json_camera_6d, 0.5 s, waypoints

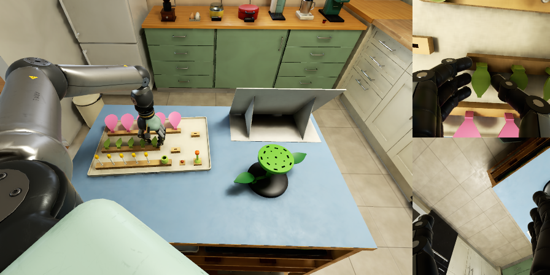R 540 119 212, 0 67 74, -83 -41 37, 126, tips 0 -75 145, 23 74 147, 0 74 147, -23 74 147. L -230 12 894, -1 68 73, -100 4 -5, 25, tips 0 22 145, 23 -20 146, 0 -21 146, -23 -20 146. Base. Head 34 48. Camera 719, 0 -67 -74
{"right": {"position": [0.540, 0.119, 0.212], "rotation": [-0.552, 0.618, -0.560, -0.834, -0.409, 0.371], "gripper": 0.126, "thumb": [0.000, -0.075, 0.145], "index": [0.023, 0.074, 0.147], "middle": [0.000, 0.074, 0.147], "ring": [-0.023, 0.074, 0.147]}, "left": {"position": [-0.230, 0.012, 0.894], "rotation": [0.065, 0.731, -0.679, -0.998, 0.042, -0.050], "gripper": 0.025, "thumb": [0.000, 0.022, 0.145], "index": [0.023, -0.020, 0.146], "middle": [0.000, -0.021, 0.146], "ring": [-0.023, -0.020, 0.146]}, "base": [0.000, 0.000, 0.000], "head": [0.585, 0.833]}

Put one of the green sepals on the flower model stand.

{"right": {"position": [0.539, 0.119, 0.212], "rotation": [-0.552, 0.618, -0.559, -0.834, -0.410, 0.370], "gripper": 0.126, "thumb": [0.000, -0.075, 0.145], "index": [0.023, 0.074, 0.147], "middle": [0.000, 0.074, 0.147], "ring": [-0.023, 0.074, 0.147]}, "left": {"position": [-0.230, 0.006, 0.888], "rotation": [0.065, 0.731, -0.679, -0.998, 0.042, -0.050], "gripper": 0.008, "thumb": [0.000, 0.017, 0.144], "index": [0.023, -0.017, 0.146], "middle": [0.000, -0.017, 0.145], "ring": [-0.023, -0.017, 0.146]}, "base": [0.000, 0.000, 0.000], "head": [0.587, 0.833]}
